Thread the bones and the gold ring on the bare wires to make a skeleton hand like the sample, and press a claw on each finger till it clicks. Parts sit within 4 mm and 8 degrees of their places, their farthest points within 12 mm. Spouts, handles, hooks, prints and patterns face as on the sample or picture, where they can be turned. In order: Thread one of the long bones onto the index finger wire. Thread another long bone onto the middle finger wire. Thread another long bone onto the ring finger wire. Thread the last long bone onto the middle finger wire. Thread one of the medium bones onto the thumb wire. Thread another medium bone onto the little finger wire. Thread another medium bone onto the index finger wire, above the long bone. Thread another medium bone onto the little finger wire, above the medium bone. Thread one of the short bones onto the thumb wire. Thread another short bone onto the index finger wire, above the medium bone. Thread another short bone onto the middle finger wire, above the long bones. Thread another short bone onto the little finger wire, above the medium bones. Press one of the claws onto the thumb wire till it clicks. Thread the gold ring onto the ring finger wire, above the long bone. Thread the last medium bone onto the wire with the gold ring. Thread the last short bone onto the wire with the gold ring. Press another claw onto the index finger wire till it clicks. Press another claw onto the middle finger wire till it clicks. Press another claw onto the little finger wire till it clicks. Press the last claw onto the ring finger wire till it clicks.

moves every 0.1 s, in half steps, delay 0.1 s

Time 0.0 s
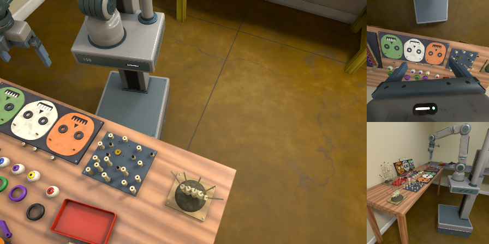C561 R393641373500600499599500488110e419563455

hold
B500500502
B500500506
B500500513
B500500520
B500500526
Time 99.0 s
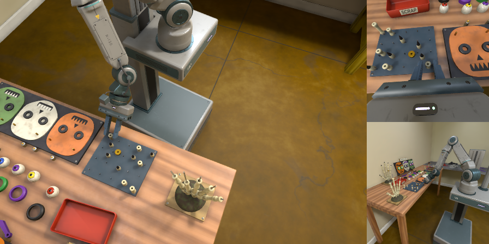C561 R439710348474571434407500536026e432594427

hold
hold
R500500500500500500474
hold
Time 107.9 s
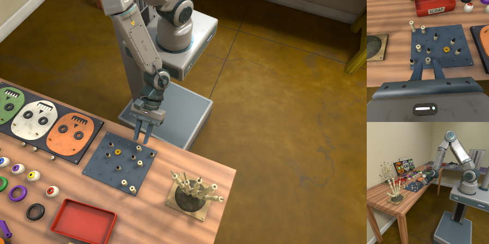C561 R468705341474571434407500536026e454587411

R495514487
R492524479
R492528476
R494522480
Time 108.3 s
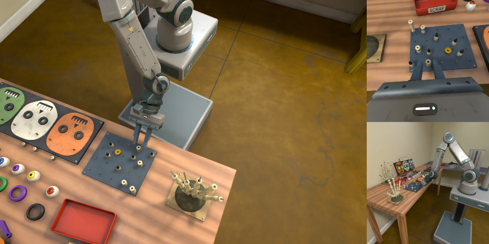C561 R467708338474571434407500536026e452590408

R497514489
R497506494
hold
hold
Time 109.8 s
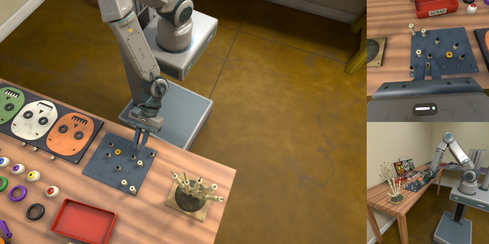C561 R467705335474571434407500536014e454588409

R561422462500500503500
R571424454
R571424454e564472514
R571424454e551480513
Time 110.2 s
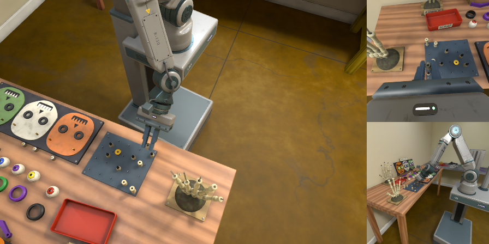C561 R478688328473571434407499536014e470577415

R569426453e544486509
R569426453501500501500e535490503
R570426456e527496498
R570428456e522502491
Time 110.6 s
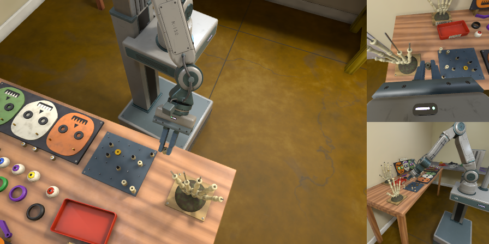C561 R493672319473571434407498536014e479574417

R571428454499500501500e519506485
R571426454e518508478
R565430457500500503500e516512474
R557438463
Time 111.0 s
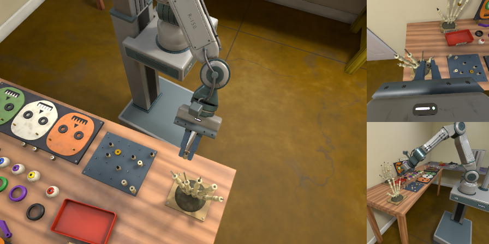C561 R508657309473570434407498536014e484575414

R546452469
R532466478
R518480487
R508492494
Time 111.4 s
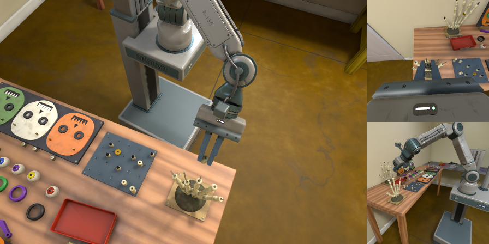C561 R519646303472570435407497536014e487577409

hold
R500500500
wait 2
R494500489
R489502476
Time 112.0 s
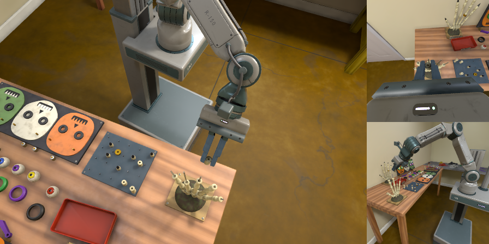C561 R520645302472570434407497536014e487577409

R484508465
R483514462499502499500
R489518473
R494524489
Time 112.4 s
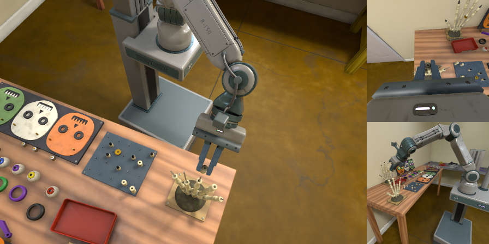C561 R517647296472570435407497537014e486581404

R499524499
R499526501
R499536501e493510487
R499542501
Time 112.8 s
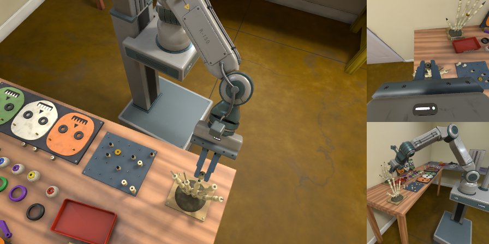C561 R516652294472570434407498537014e487582402

R497536500
R499524501
R500514500
hold
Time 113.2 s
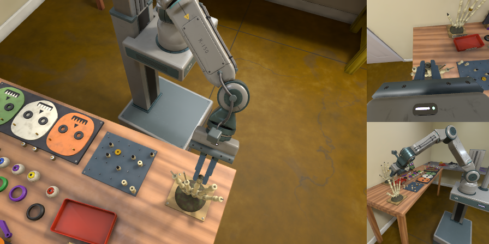C561 R516659295472570434407498537014e486584400

hold
R500500500500500500510
R500500500500500500506
hold
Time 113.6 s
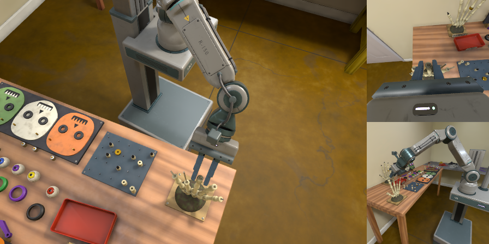C561 R516660295472570434407498537023e486584399

hold
R500500503
R505500513
R509500528
R513504553
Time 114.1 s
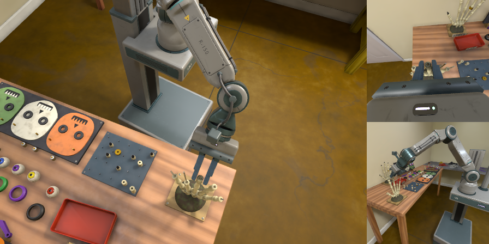C561 R516660295472570434407498537020e486584400

R503512572500500500506
R472528570
R438544557501500499500e477478539
R415556543e468488528
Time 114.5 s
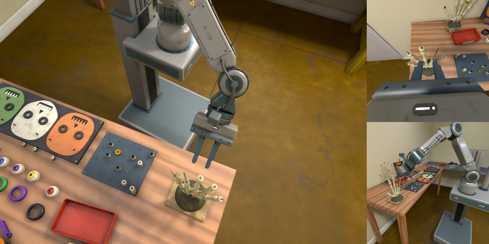C561 R515663308472570434407498537026e487578408

R408556536e468492519
R409554529e468498514
R409554521500498497500e463504504
R404556511e457512495
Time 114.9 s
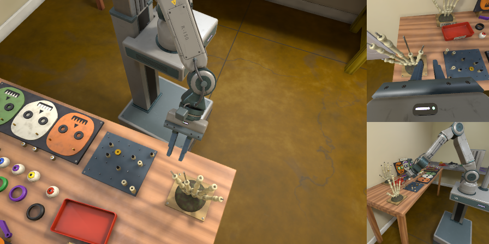C561 R497674316473570434407498537026e480576413

R402554504e450518489
R401554497e443526485
R402552490
R412558483499500499500
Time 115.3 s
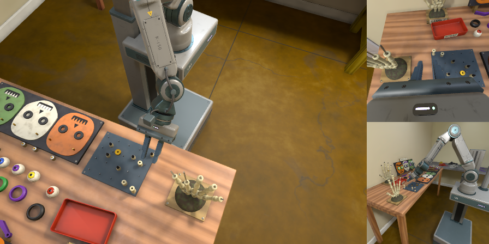C561 R476686317474571434407499536026e470580411

R426566479
R447566477
R468558478500500500500
R485542483
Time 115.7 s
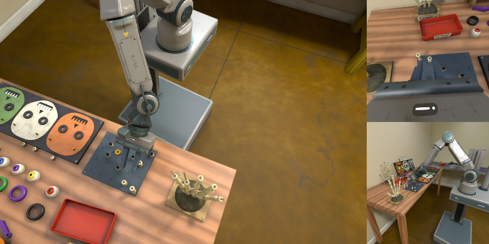C561 R461699312474571434407500536026e458590404

R494528492
R498512496e487514493
hold
hold
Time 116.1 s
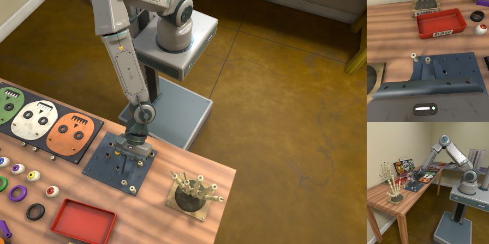C561 R459705310474571434407500536026e454596400

hold
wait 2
R497506494
R495512487
R494520480
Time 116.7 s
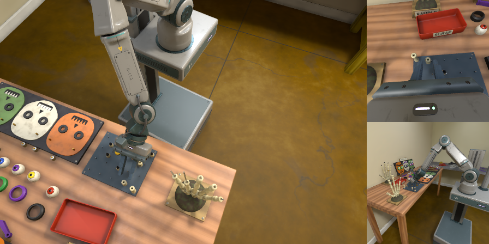C561 R458706309474571434407500536026e453596400

R494522478
R494518483
R494512489
R497506494
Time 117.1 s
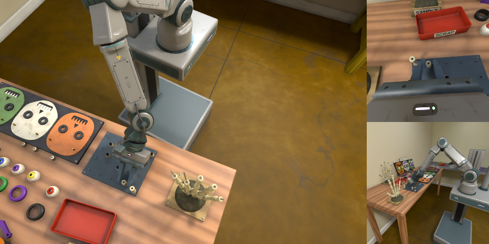C561 R457710305474571434407500536026e452601396

hold
hold
R500500500500500500474
hold
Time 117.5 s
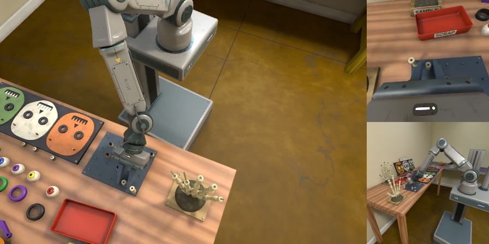C561 R457710304474571434407500536026e452601396

hold
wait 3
R501488501
R501472501
R509446503499500499500
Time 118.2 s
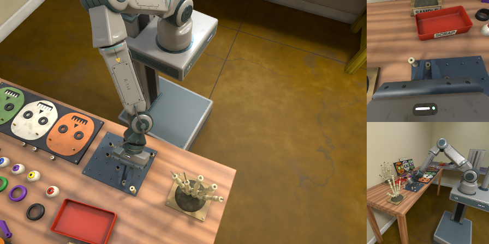C561 R457710304474571434407500536015e452601396

R520428502497500494500
R544418506495500490500
R564420508494500486500e537446543
R575420511494500483500e537450543
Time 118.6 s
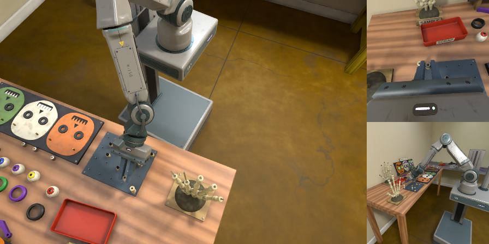C561 R461696305477570433407504536015e459591402

R575422511494500483500
R575422511494500483500
R577424512494500483500
R575424511494500483500
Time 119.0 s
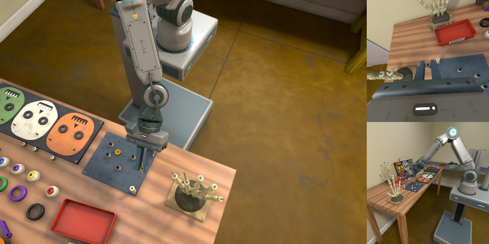C561 R477680308485569429408517536015e467580411

R571428509493500485500
R561438508494500486500
R548450507497500489500
R533466503498500493500e513488521
